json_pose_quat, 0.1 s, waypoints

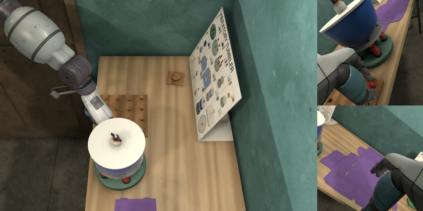R 563 -149 207, 0 -1 -100, 100 0 0, 119, tips 21 -14 152, 30 130 154, 6 130 154. L 631 357 33, 1 1 -100, -68 74 0, 11, tips 21 -36 153, 23 -81 155, 8 -54 93. Base. Camera 756 -258 1098, 7 55 -83, 100 -8 3
{"right": {"position": [0.563, -0.149, 0.207], "rotation": [0.002, 0.709, 0.706, -0.003], "gripper": 0.119, "thumb": [0.021, -0.014, 0.152], "index": [0.030, 0.130, 0.154], "middle": [0.006, 0.130, 0.154]}, "left": {"position": [0.631, 0.357, 0.033], "rotation": [0.006, -0.364, 0.932, 0.003], "gripper": 0.011, "thumb": [0.021, -0.036, 0.153], "index": [0.023, -0.081, 0.155], "middle": [0.008, -0.054, 0.093]}, "base": [0.000, 0.000, 0.000]}

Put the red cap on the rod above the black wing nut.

{"right": {"rotation": [0.000, 0.708, 0.707, 0.000], "middle": [0.006, 0.130, 0.155]}, "left": {"position": [0.632, 0.356, 0.033], "rotation": [0.007, -0.360, 0.933, -0.001], "gripper": 0.001, "thumb": [0.022, -0.044, 0.154], "index": [0.024, -0.073, 0.155], "middle": [0.009, -0.054, 0.093]}}
